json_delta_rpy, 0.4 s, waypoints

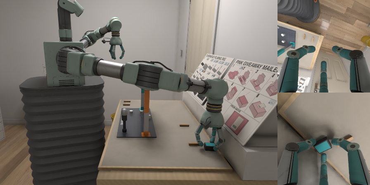R 592 -485 38, 0 0 -100, -11 99 0, 50, tips 0 -33 147, 28 16 147, -28 17 146. L 355 357 338, 0 0 -100, -53 85 0, 53, tips 0 35 146, 29 -18 146, -29 -17 146. Base. Camera 73 -1110 455, 29 92 -25, 95 -30 1

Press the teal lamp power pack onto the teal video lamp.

{"right": {"position": {"x": -0.3, "y": -0.4, "z": -1.5}, "rotation": {"roll": -0.2, "pitch": 0.3, "yaw": 0.5}, "grip": 0.28, "thumb": {"thumb_x": 0.0, "thumb_y": 5.0, "thumb_z": 0.0}, "index": {"index_x": -5.0, "index_y": -3.0, "index_z": 0.0}, "middle": {"middle_x": 4.0, "middle_y": -2.0, "middle_z": 0.0}}, "left": {"position": {"x": 0.0, "y": -0.2, "z": 0.1}, "rotation": {"roll": 0.2, "pitch": 0.1, "yaw": 0.0}, "grip": 0.36, "thumb": {"thumb_x": 0.0, "thumb_y": -1.7, "thumb_z": -0.6}, "index": {"index_x": -0.1, "index_y": 0.1, "index_z": 0.0}, "middle": {"middle_x": 1.3, "middle_y": 0.9, "middle_z": -1.0}}, "base": {"forward": 0.0, "left": -0.1, "turn_left": 0.0}}
